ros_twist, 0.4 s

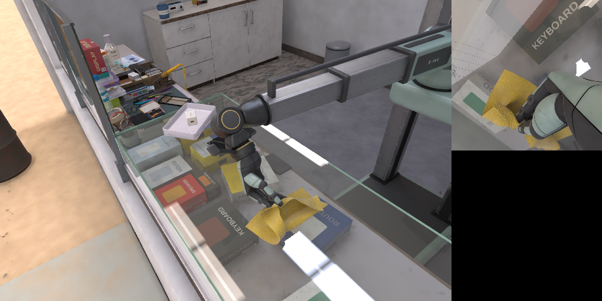R 861 70 43, -14 97 -21, 3 -20 -98, 0, tips 13 39 125, 25 46 124, 5 51 126, -13 47 121. Camera 1183 425 591, -39 -68 -62, -83 55 -9

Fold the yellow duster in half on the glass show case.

twist: {linear: {x: 0.001, y: -0.002, z: 0.006}, angular: {x: 0.00, y: 0.00, z: 0.00}}
gripper: {position: 0.000}
thumb: {thumb_x: -0.005, thumb_y: -0.057, thumb_z: 0.017}
index: {index_x: 0.004, index_y: 0.045, index_z: 0.014}
middle: {middle_x: -0.003, middle_y: 0.041, middle_z: 0.008}
ring: {ring_x: 0.000, ring_y: 0.030, ring_z: 0.003}
